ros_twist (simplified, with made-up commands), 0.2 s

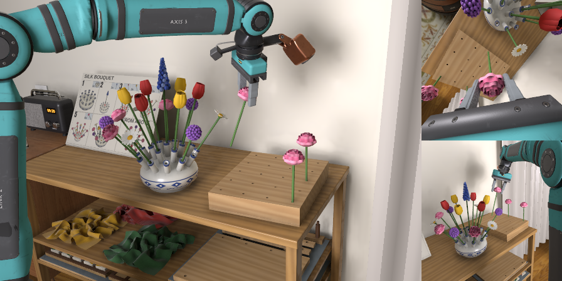R 508 492 289, -13 28 -95, -59 75 30, 49. Base. Camera 740 -611 570, -28 90 -34, 96 28 -6

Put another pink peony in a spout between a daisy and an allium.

twist: {linear: {x: -0.151, y: -0.010, z: -0.072}, angular: {x: 0.18, y: 0.45, z: 0.28}}
gripper: {position: 0.039}
cmd_vel: {linear: {x: 0.000, y: 0.000}, angular: {z: 0.00}}
